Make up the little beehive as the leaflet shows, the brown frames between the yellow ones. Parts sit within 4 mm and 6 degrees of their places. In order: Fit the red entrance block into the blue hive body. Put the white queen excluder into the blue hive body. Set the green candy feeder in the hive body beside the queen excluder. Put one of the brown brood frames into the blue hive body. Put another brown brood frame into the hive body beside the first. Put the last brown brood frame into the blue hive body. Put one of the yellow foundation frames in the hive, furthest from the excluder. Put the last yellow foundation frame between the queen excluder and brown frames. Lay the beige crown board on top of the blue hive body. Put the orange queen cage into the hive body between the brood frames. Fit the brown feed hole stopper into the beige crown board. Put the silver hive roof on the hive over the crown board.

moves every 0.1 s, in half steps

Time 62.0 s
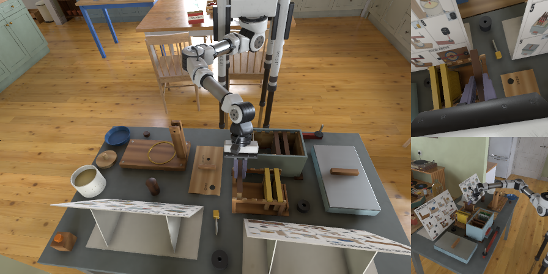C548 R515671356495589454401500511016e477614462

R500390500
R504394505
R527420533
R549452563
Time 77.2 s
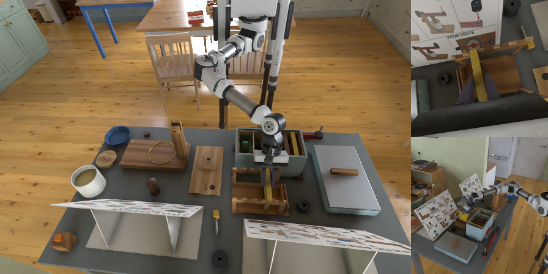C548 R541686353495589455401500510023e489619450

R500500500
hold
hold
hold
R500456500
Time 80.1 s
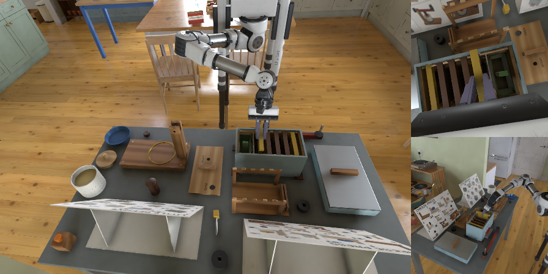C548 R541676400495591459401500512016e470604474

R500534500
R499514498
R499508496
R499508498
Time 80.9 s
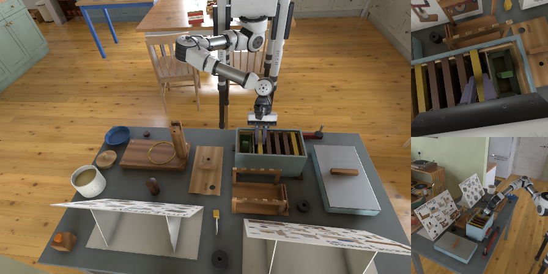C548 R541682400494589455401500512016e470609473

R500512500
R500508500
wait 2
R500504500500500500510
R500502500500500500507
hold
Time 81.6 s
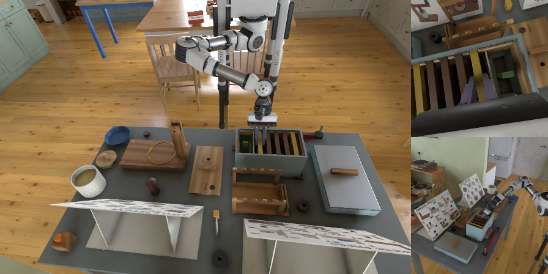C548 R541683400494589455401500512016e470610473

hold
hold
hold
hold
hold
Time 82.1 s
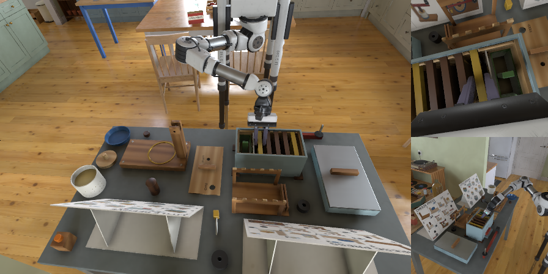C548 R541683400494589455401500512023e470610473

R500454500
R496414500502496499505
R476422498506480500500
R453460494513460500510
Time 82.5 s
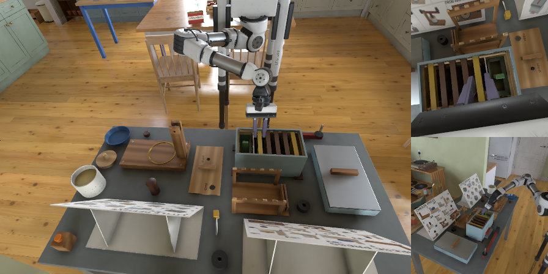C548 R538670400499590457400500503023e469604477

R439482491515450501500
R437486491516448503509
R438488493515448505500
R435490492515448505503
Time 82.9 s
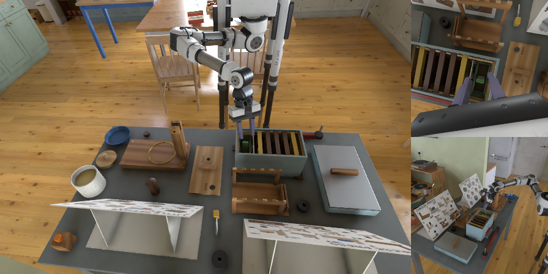C548 R525667398511595469406500466040e464605486

R437496491515448505500
R438500493514448508500
R438504495512448510500
R438508493513448512505
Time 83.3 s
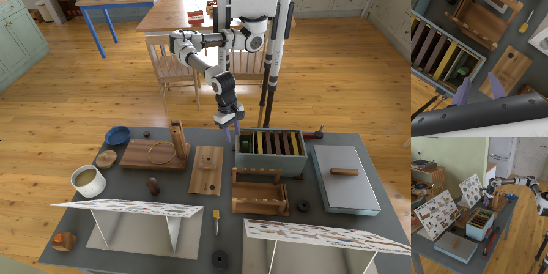C548 R512667397515598484425500434045e462608487

R438522493511448513500
R435538492509448514500
R435558492507450512500
R435576492507452512500
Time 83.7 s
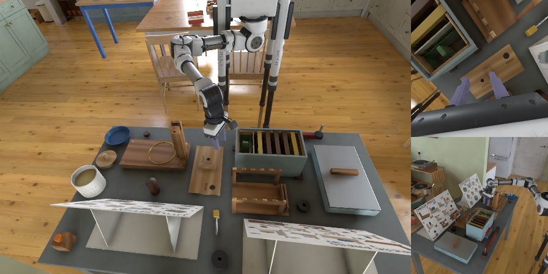C548 R498677395510599495454500411045e463613484

R439590491505456513500
R443594491505460513500
R448596492502462512500
R452590492502464512500
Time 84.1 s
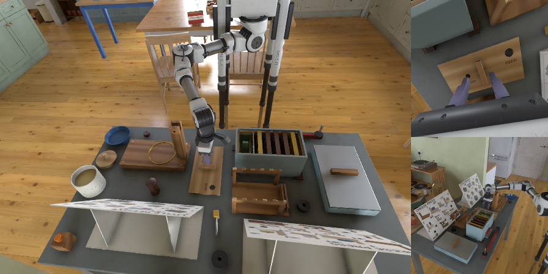C548 R486697394503600500482500402045e464621481

R471558496501478508500
R489520498
R498500501498498501500
hold
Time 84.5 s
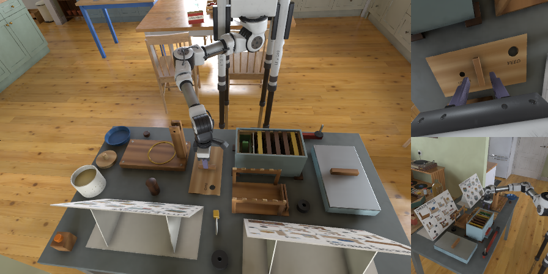C548 R484701393500600500489500401045e464624479

hold
R500524500500502500500
R500548500
R500554500
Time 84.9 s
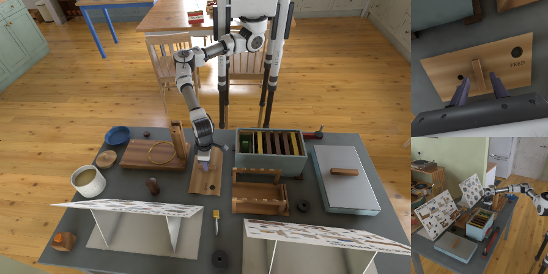C548 R484708393500600500488500401045e465627479

R500542500
R500522500
hold
hold
R499500503500500500460
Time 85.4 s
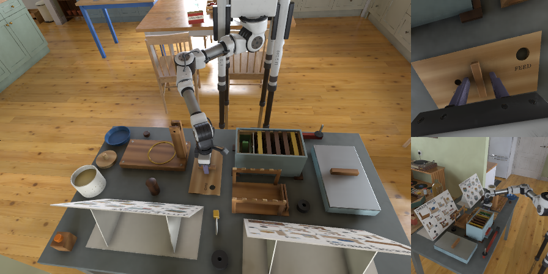C548 R484712393500600500488500401045e465630479

R498500501500500500460
R500500500500500500460
R502500499500500500460
hold
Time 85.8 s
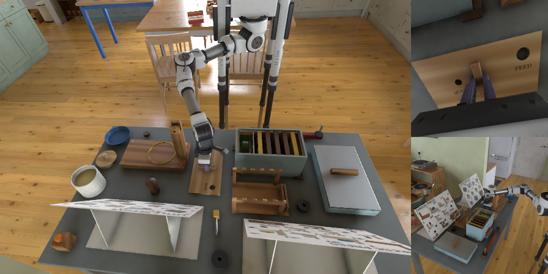C548 R484712394500600500488500401016e465630479

hold
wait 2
R500466500
R501430502
R505404513500506500500
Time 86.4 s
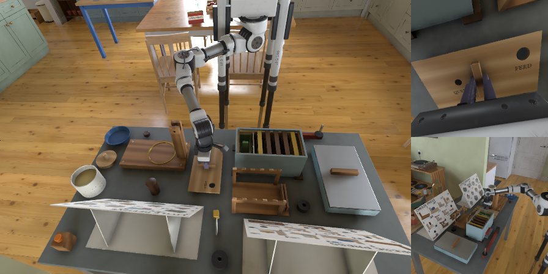C548 R484705394500600500488500401015e464626480

R513396525502512499500
R517392528500514500500
R517392530500514500500
R527396533502514499500
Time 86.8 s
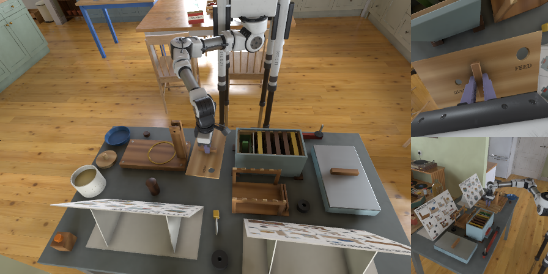C548 R487683399500600499479499402015e462613485

R537402531502516499500
R549420529500524500500e503458514
R559440527500536500500
R562460524502546499500
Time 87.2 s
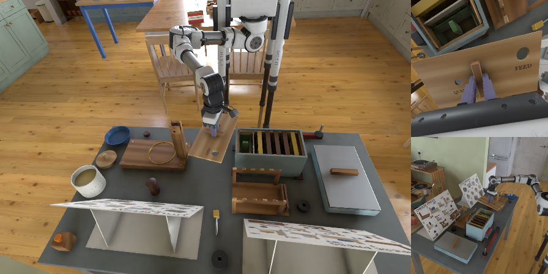C548 R496666405500600500462500408015e463604489

R562472518501552497500
R566484516499554498500
R572490516500554500500
R576496516500554500500
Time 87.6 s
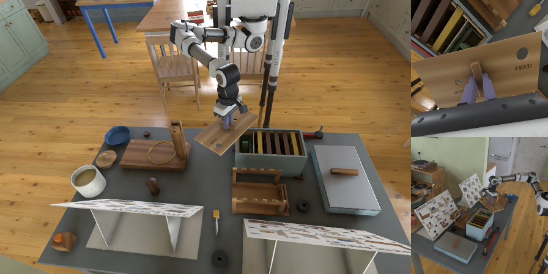C548 R510662409500600500430500429015e466598487

R578498516500554500500
R576500515500556500500e514502469
R573500512499556498500e515512465
R567504509499556498500e516502468
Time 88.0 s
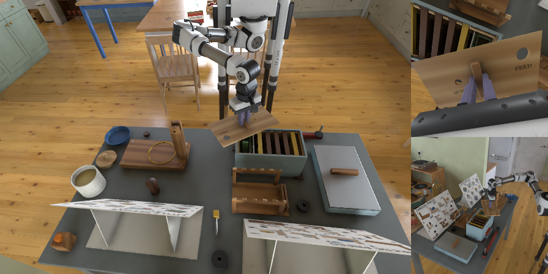C548 R526662412500600500408500462015e469596481

R564506506500554500500
R571512501500548500500
R579520494500540500500e530524442
R581538476499536498500e536544429
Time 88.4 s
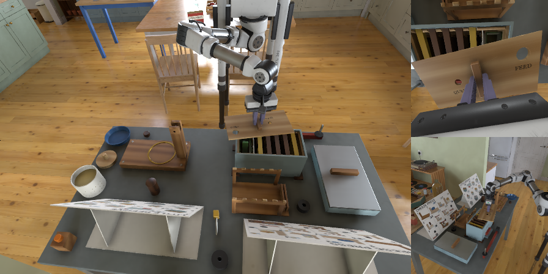C548 R541664412499600500400500496015e475596471

R573552462499534498500e544538428
R545536471500522500500
R517512489
R499498498
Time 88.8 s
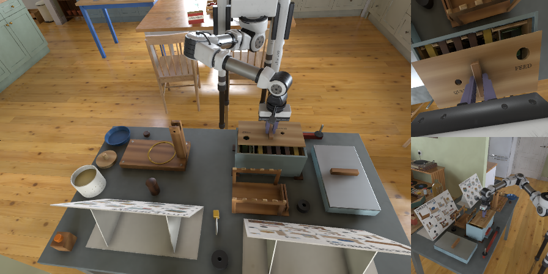C548 R551672406500600501401500512015e481601461

R498498501499500498500
R499500498
R498504488502500499500
R497506475504500499500
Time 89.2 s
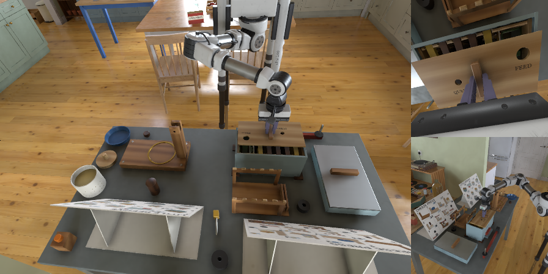C548 R551672405500600501401500512015e481602461

R497508469504500499500
R498510471504502499500
R498512482
R498514494
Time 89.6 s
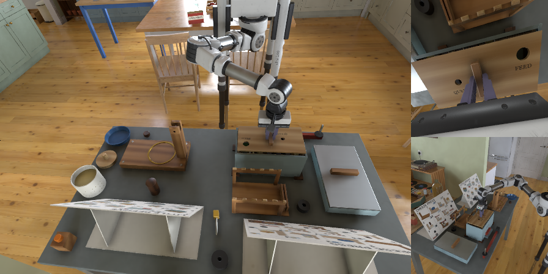C548 R550674400502600504401501513015e483604458

R497510497
R495506498
R497504497498500501500
R497508499496500501500
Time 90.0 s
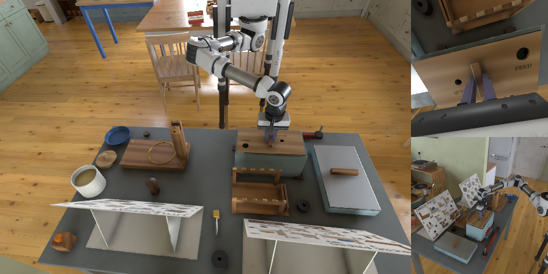C548 R550676399501600503401501513015e483605458

R500510500495500504500
R501510502
R501506502
hold
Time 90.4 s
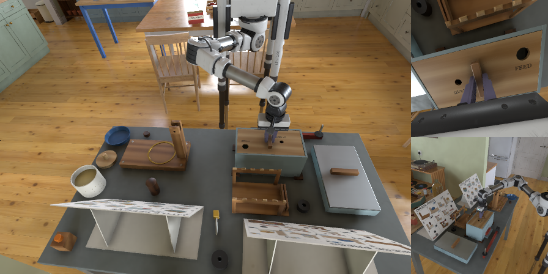C548 R550678400500600501401500513015e483605458

hold
R500502500498500501513
hold
R500502500500500500500
hold
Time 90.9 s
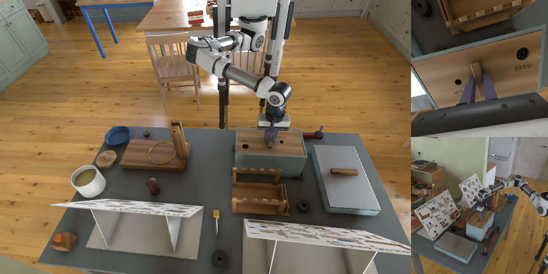C548 R550678400500600501401500513025e483605458

hold
hold
hold
hold
R500454500
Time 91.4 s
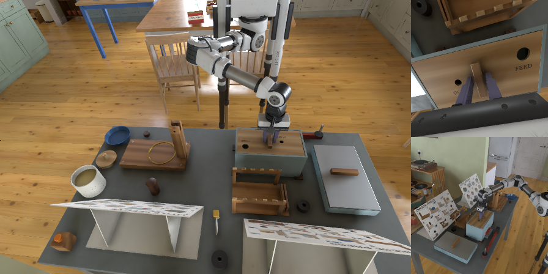C548 R550678400500600501401500513028e483605458

R500410500
R501400502
R501424502
R500458500
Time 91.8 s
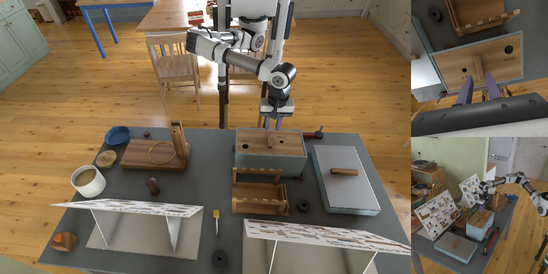C548 R550659400500600500401500513028e484596460

R499486498
hold
hold
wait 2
B500499500
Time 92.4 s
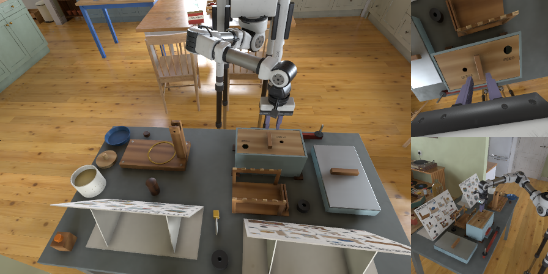C548 R550659400500600500401500513028e484596460

B501496500
B503493500
B504490500
B505486500
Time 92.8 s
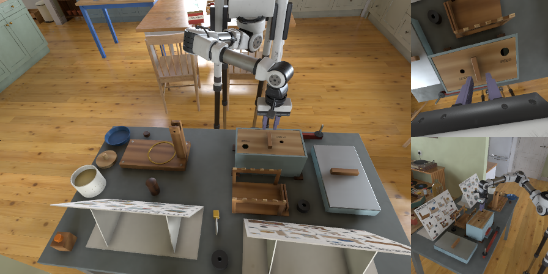C548 R547659399500600500401500513028e481596460

B506482500
B508479500
B509476500
B510473500
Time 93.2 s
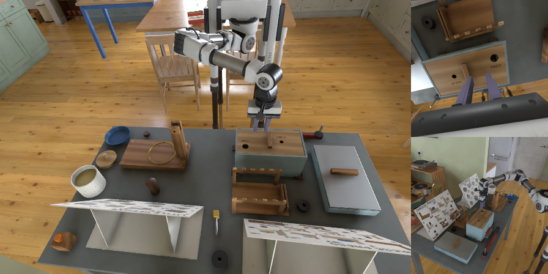C548 R537659397500600500401500513028e473596458

B511470500
B512467499
B513464499
B514462500
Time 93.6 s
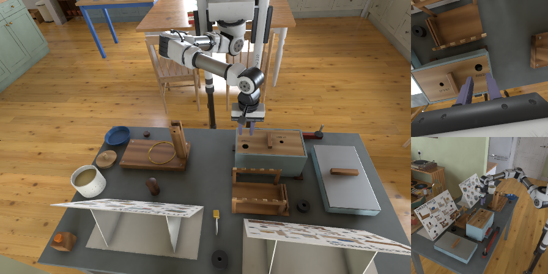C548 R522659393500600500401500513028e458596455

B515460500
B515459500
B515457500
B516456500
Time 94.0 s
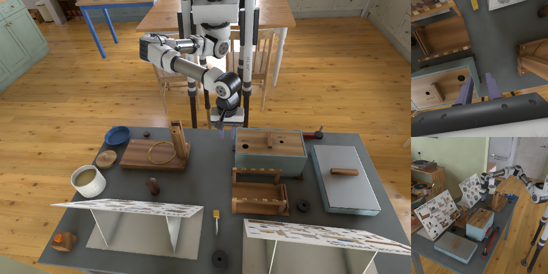C548 R504659389500600500401500513028e441596451

B517455500
B517454500
B517453500
B517453499
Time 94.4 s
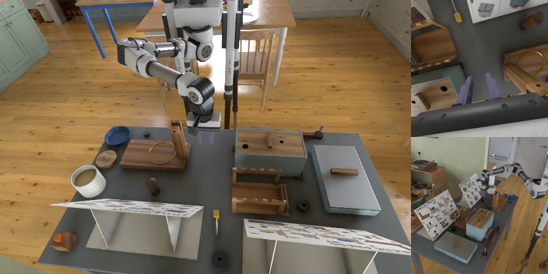C548 R484659385500600500401500513028e421596446

B517453499
R500500500 B517454500
B517455500
B516456500
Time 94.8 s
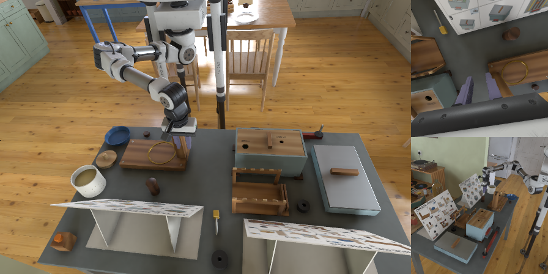C548 R464659380500600500401500513028e400596442

B515457500
B515458500
B515460500
B514462500
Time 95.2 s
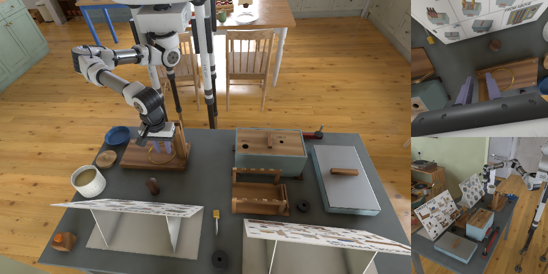C548 R446659376500600500401500513028e382596438

B513465500
B512467499
B511470499
B510473500
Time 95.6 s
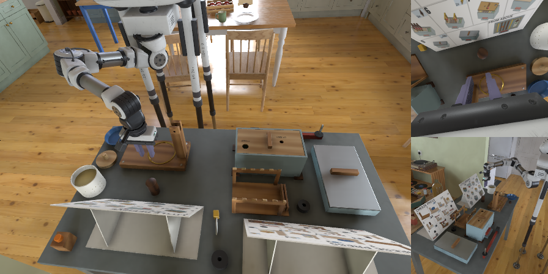C548 R431659373500600500401500513028e367596434

B509476500
B507479500
B506483500
B505486500
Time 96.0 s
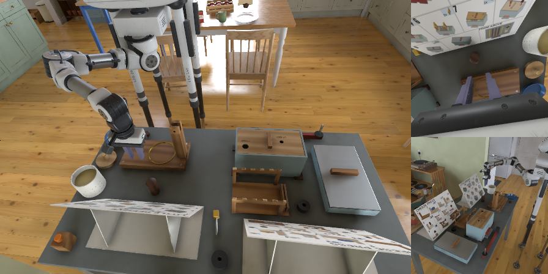C548 R423659371500600500401500513028e358596432

B504489500
B503493500
hold
hold
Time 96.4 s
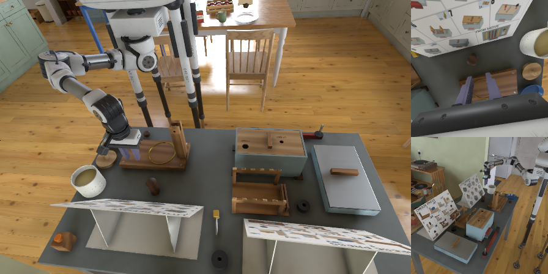C548 R420659370500600500401500513028e355596432

hold
hold
hold
R459500517496496501505
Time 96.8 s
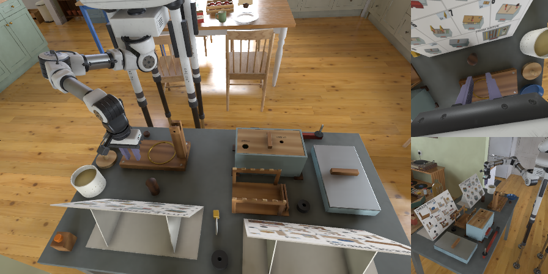C548 R420659371500600500401500513028e355596432

R420500532494492500510
R395504528492492501500
R395508509492492501512
R402514483487488500500
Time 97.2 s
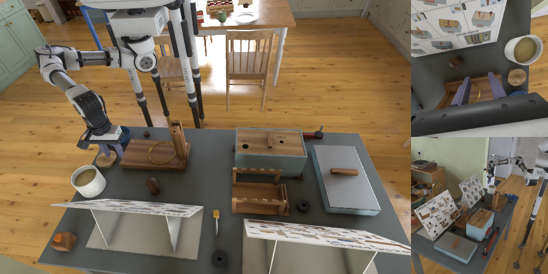C548 R399660375499600494400500506040e343596446

R407518462483482500500
R410520446481478501500
R412520436478478499500
R416522433480480499500
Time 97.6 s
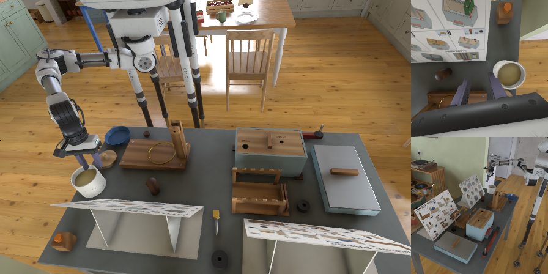C548 R380664364502598480400500491040e336603454

R416524433480482499503
R417522431480482499500
R419522430482482496505
R422524429479480495500
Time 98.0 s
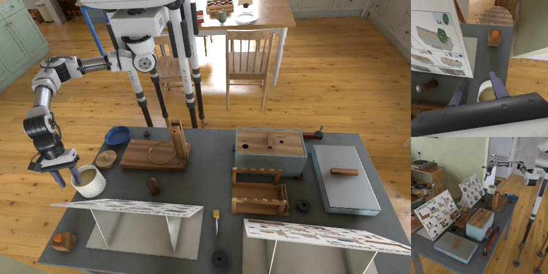C548 R363669350508594468403500478045e334613455

R427526425479480495500
R436532419481482494500
R452538416483484495500
R471546410488488496500
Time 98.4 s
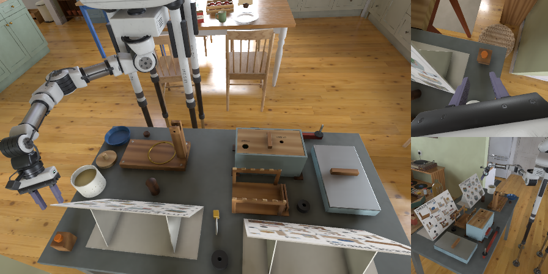C548 R350676333516589458406500465045e336624449

R489552408490492497500
R506556406493494498500
R515554413493494498500
R515534443
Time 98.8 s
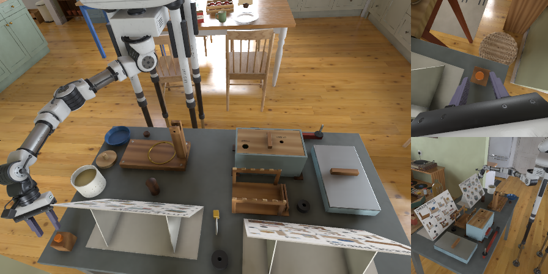C548 R351687315520587455408500460045e347632433

R509514478
hold
R502498499
R502504499
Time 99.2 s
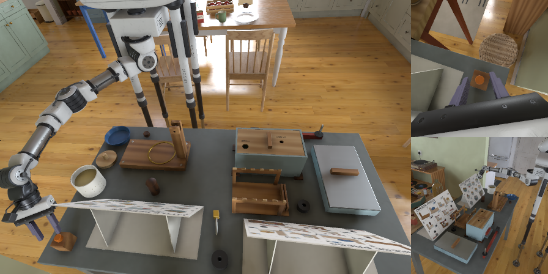C548 R351688314519587454408500461045e350633430

R503524503
R505544507
R504548505499500498500
R503540501
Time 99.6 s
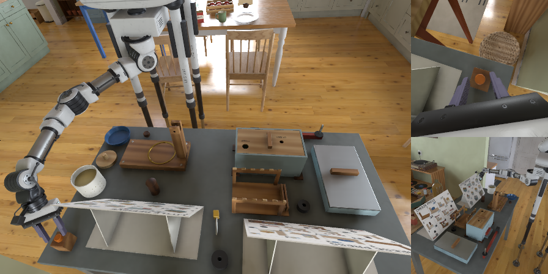C548 R352696315520587454408500461045e349637431

R500522500
R500508500
hold
R500500500500500500492
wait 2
